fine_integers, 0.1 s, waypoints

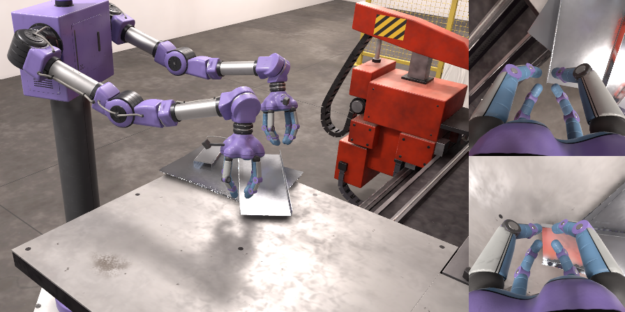R 795 -336 81, 8 -25 -97, 48 86 -18, 35, tips 0 -27 179, 28 0 179, 0 28 179, -28 0 179. L 838 63 84, 21 -31 -93, -35 -91 23, 35, tips 0 27 179, 27 0 179, 0 -27 179, -27 0 179. Camera 1132 -1671 898, -23 86 -45, 96 28 4
79470,-33623,8063,7228,28976,-3329,3496,0,-2696,17893,2750,-4,17894,2,2760,17896,-2760,-5,17897,83762,6342,8390,28002,-4692,3738,3465,0,2687,17880,2744,0,17889,0,-2738,17887,-2738,0,17886

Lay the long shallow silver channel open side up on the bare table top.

79452,-33650,6745,7248,28928,-3283,3052,0,-2455,17893,2565,-3,17874,2,2575,17876,-2572,-5,17876,83857,6314,7053,28043,-4687,3650,3018,0,2438,17878,2555,0,17867,0,-2551,17866,-2553,0,17866
